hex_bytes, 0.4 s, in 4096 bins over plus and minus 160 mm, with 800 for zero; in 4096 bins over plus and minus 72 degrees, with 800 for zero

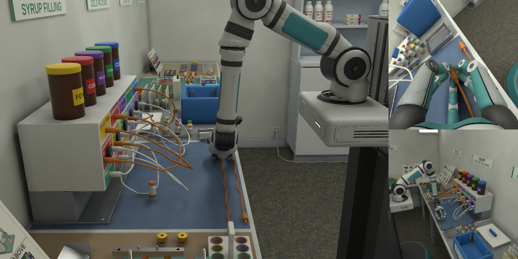R 90 540 1356, 1 48 88, -1 88 -48, 20, tips 0 -18 147, 17 -5 147, 10 14 147, -11 15 147, -17 -6 146. Base. Camera 1375, -1 33 94, 100 2 0

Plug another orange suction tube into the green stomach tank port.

7F87EC7F1800800800EB98008137FA7B98178057FF8087FA7FE80280684580A806800800800
